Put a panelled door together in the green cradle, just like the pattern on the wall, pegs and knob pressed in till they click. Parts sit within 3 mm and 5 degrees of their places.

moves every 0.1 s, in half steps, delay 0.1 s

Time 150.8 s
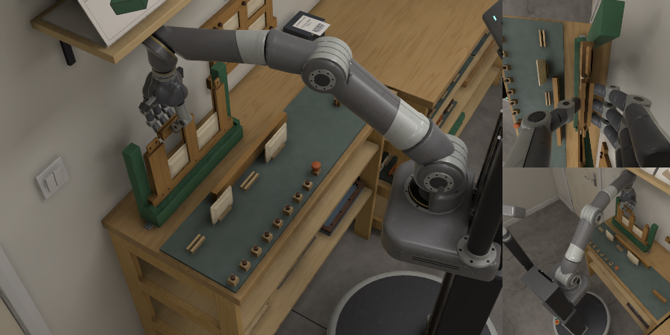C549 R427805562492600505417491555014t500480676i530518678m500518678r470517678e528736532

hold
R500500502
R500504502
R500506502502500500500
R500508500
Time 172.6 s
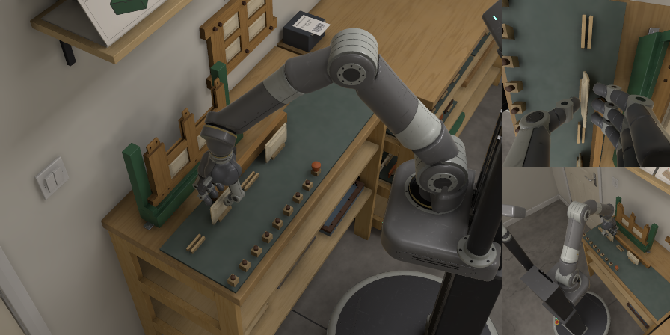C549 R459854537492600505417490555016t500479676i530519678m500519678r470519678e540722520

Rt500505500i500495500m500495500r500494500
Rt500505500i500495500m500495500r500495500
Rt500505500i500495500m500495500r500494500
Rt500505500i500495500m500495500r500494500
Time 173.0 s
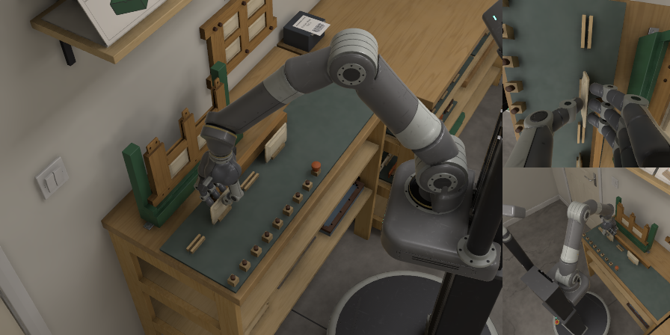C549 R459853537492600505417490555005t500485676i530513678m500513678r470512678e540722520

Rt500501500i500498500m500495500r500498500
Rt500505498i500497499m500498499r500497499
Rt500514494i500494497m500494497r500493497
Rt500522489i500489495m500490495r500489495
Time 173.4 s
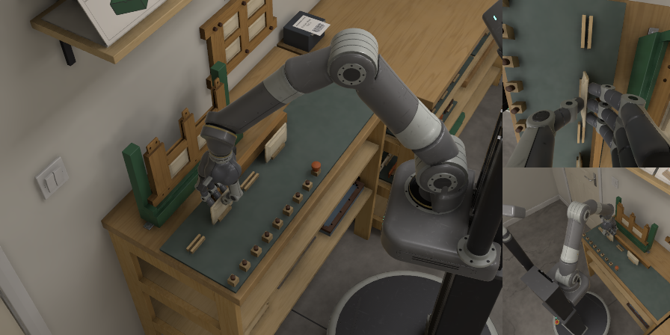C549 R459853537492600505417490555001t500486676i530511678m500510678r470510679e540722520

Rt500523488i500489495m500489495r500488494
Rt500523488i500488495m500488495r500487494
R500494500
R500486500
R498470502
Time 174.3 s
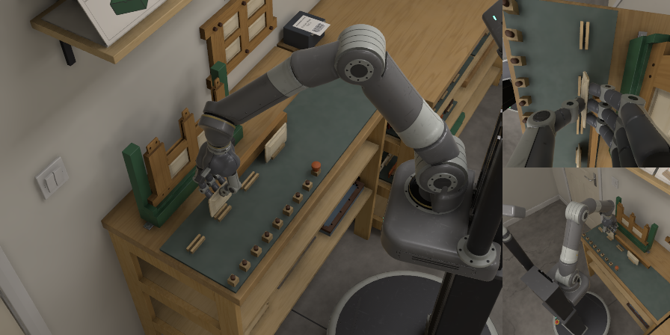C549 R458841538491599505417490555000t500487676i530510678m500510678r470509678e547718520

R474402522500502498500
R470402528
R465404531
R463406535
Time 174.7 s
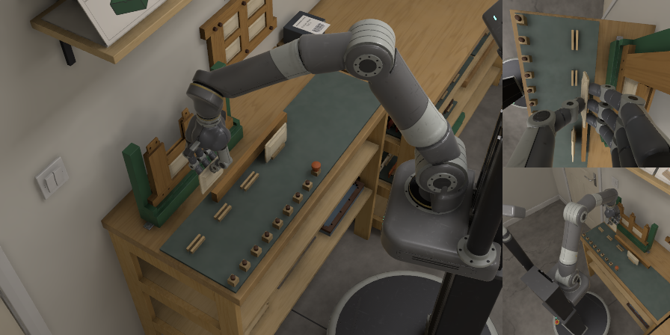C549 R452819543492600505417490555000t500487676i530510678m500510678r470509678e548717521

R459410537
R455416539
R451424542
R448438544
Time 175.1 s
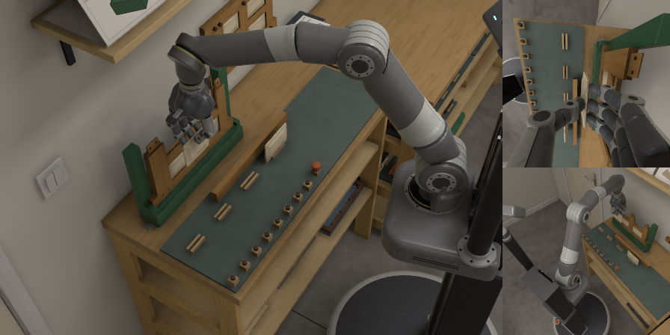C549 R443799551492600505417490555000t500487676i530510678m500510678r470509678e542722524

R449456542
R451476534
R458490529
R468500524
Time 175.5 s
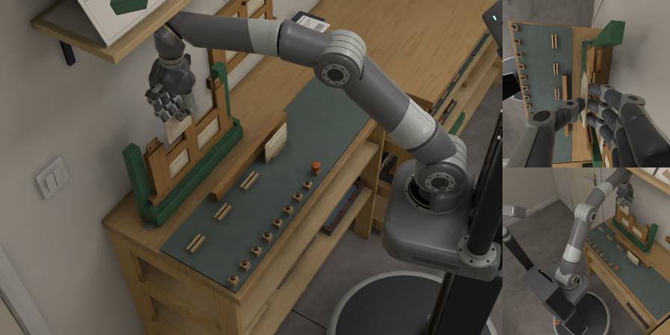C549 R432791559492600505417491556000t500487676i530510678m500510678r470509678e530732529

R479506516
R487506509
hold
R498500500
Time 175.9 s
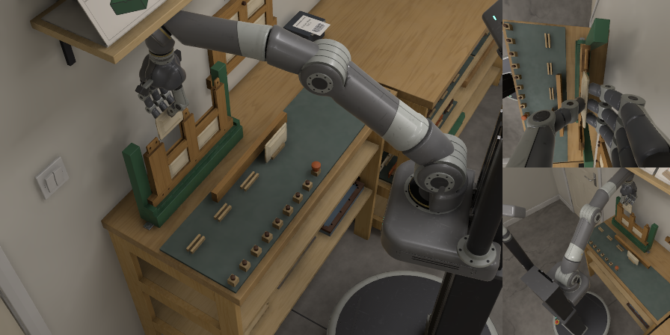C549 R428791562492600505417491555000t500487676i530510678m500510678r470509678e527737531

R500500500
hold
hold
hold
R500502502
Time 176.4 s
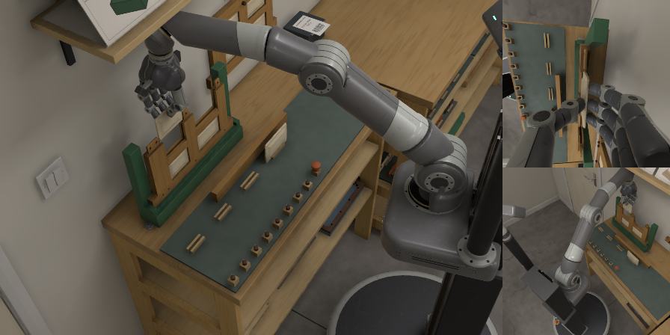C549 R428792562492600505417491555000t500487676i530510678m500510678r470509678e527737531

R498506502500498502500
R498510502
R500508502
R502510500
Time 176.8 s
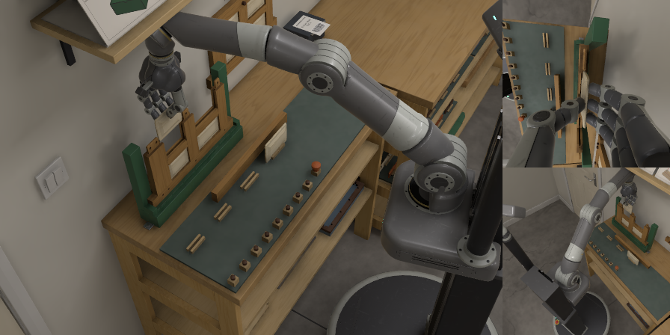C549 R427793563491599505417490555000t500487676i530510678m500510678r470509678e527736531

R500510500
R500510500
R500510500
R500510500
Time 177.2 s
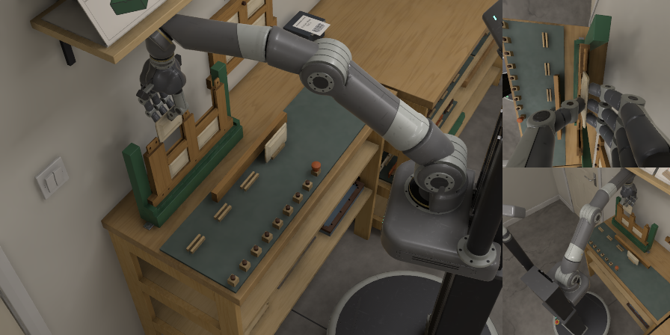C549 R427796562491600505417490555000t500487676i530510678m500510678r470509678e527736531

R500508500
hold
hold
hold
R502508500
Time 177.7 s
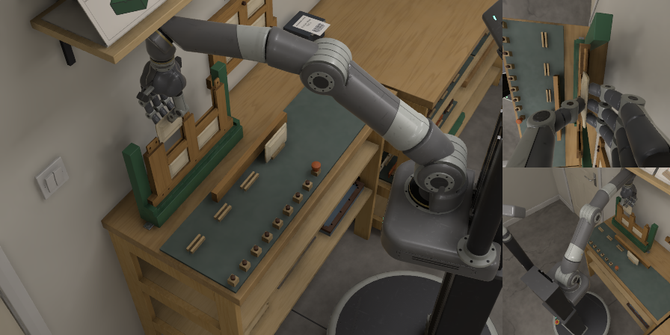C549 R427797562491599505417490555000t500487676i530510678m500510678r470509678e528736531

R502520500
R500536500
R500546500
R500546500
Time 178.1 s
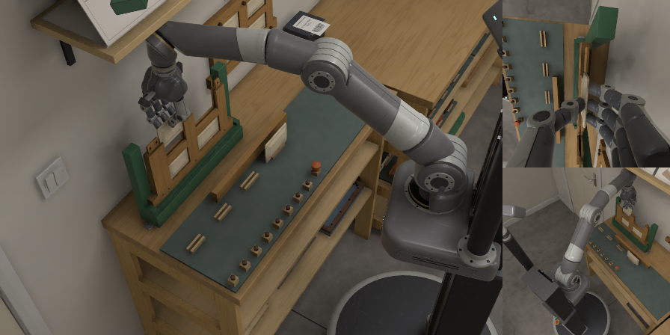C549 R427804562492600505417490555000t500487676i530510678m500510678r470509678e528735531

R500540500
R500528500
R500518502
R502510500
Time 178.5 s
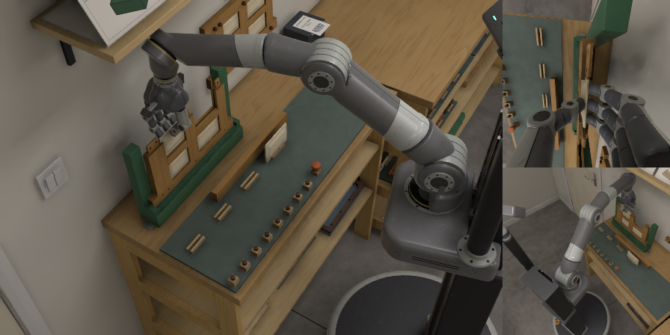C549 R427811563491599505417490555000t500487676i530510678m500510678r470509678e528736531

R502508500t500517492i500490496m500491496r500491496
Rt500506498i500497499m500497499r500497499
Rt500499500i500501500m500501500r500501500
Rt500498500i500502500m500502500r500502500
Rt500497500i500503500m500503500r500503500
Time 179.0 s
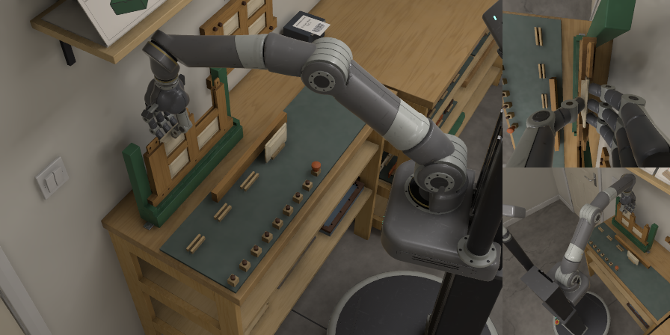C549 R427812563491599505417490555002t500485676i530512678m500511678r470511679e528736531

Rt500496500i500504500m500504500r500504500
Rt500491500i500508500m500508500r500509500
Rt500493500
Rt500496500
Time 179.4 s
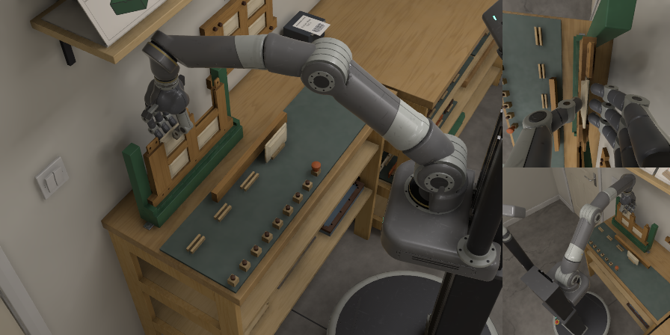C549 R427812563491599505417490555016t500478676i530519678m500518678r470518678e528736531

hold
hold
hold
R500492500
R500484498
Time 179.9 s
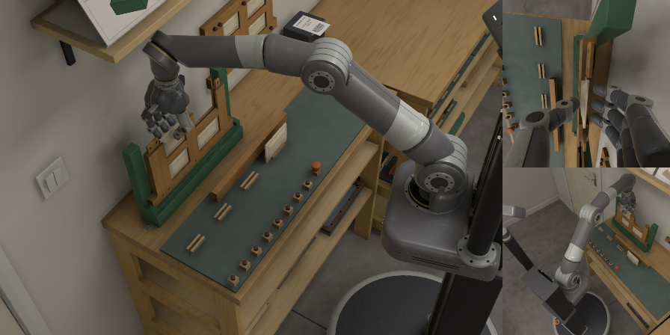C549 R427811562491599505417490555019t500477676i530521678m500520678r470521678e528736531

R506472496
R517460491
R533454483
R552456474
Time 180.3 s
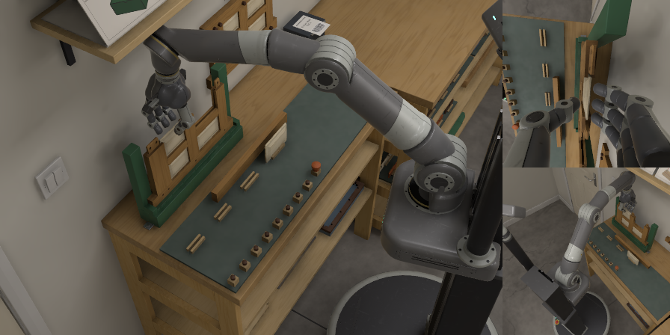C549 R431804560491599505417490555020t500477676i530521678m500520678r470521678e532731529

R573468468
R587480465
R595492471
R600500482
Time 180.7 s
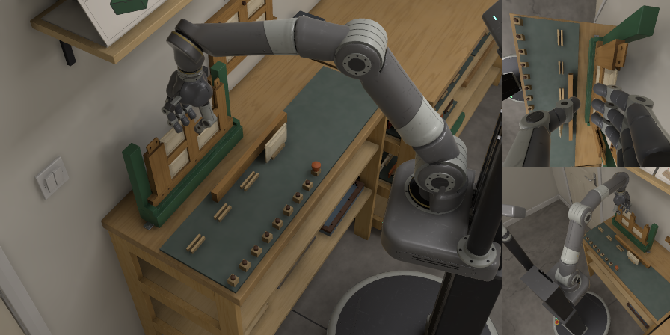C549 R449799554490599505417489555020t500477676i530521678m500520678r470521678e550717524

R601510496
R598518508
R592526523
R588534535
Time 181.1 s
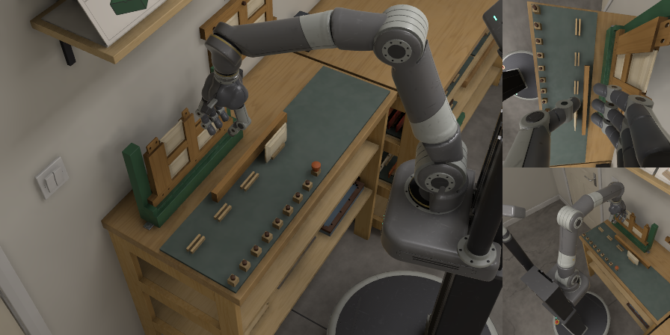C549 R471803555490599505417489555020t500477676i530521678m500520678r470521678e568708521

R581542546
R572546554
R563550561
R557556567
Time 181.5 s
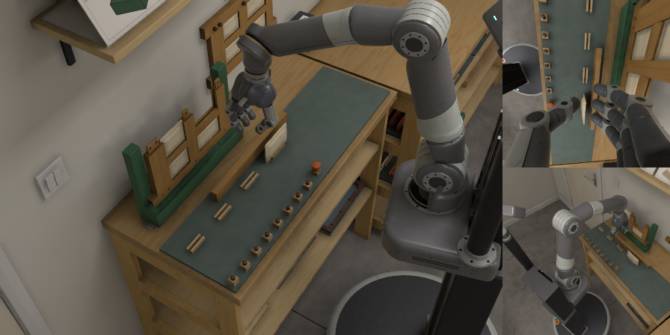C549 R487813567491599505417490555020t500477676i530521678m500520678r470521678e574706522

R550558572500500498500
R544560574
R534562573
R528564572
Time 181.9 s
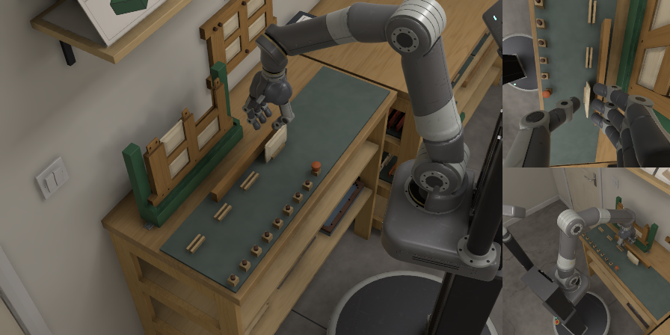C549 R496826583492600505417491555020t500477676i530521678m500520678r470521678e570708528

R519566564
R512564553502502500500
R505554535
R502542520
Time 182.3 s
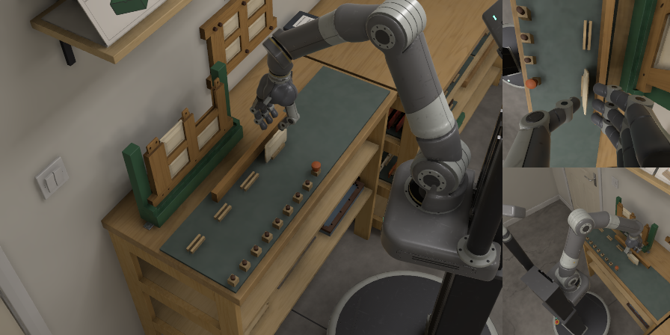C549 R499840595492600505417491555020t500477676i530521678m500520678r470521678e562713536

R501528508
R500516502
hold
hold
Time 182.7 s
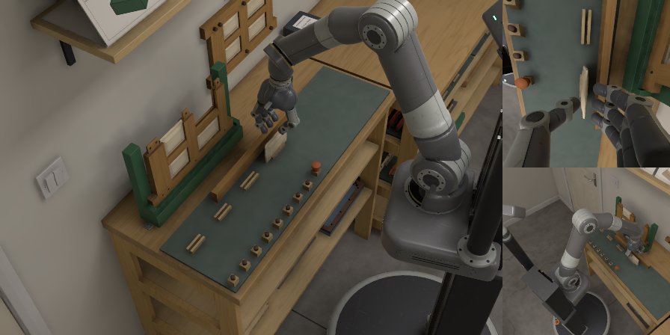C549 R499844596492600505417490555020t500477676i530521678m500520678r470521678e560714538

R500500500
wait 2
R500506500
R500512502
R500524502
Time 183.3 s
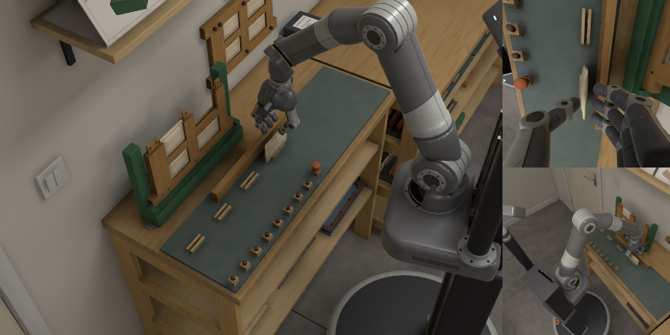C549 R499846596492600506417490555020t500477676i530521678m500520678r470521678e560715538

R500532502
R500532500
R500526500
R500518500
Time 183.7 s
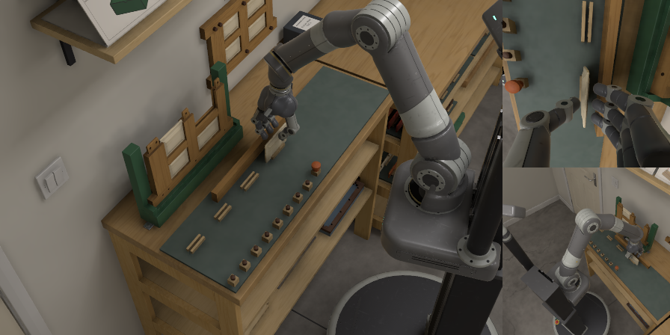C549 R499852596492600505417490555020t500477676i530521678m500520678r470521678e556717541

R500508500
R500502500
hold
Rt500505500i500495500m500495500r500495500
Rt500506500i500494500r500494500
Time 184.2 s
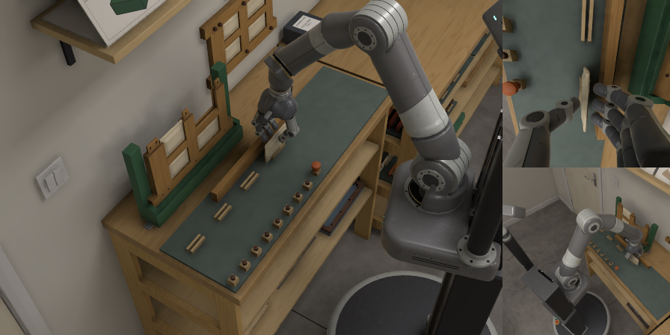C549 R499854596492600506417490555018t500478676i530520678m500520678r470520678e556717541

Rm500495500r500494500
Rt500506500i500494500m500494500r500494500
Rt500506500i500494500m500495500r500494500
Rt500506500i500494500m500494500r500494500
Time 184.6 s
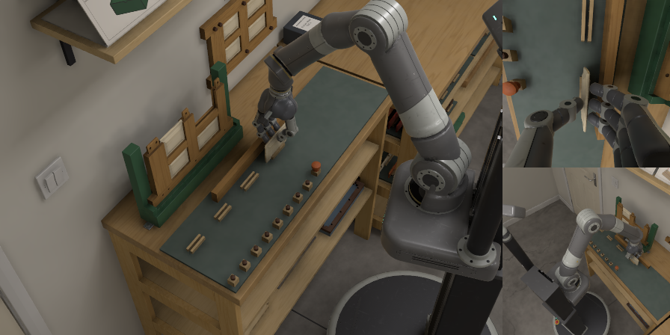C549 R499854596492600506417490555004t500485676i530513679m500513678r470513679e556717541

Rt500501500i500494500m500494500r500494500
Rt500505497i500497498m500497498r500497498
Rt500514493i500494496m500494496r500493496
R500502500t500523488i500491495m500491495r500490495
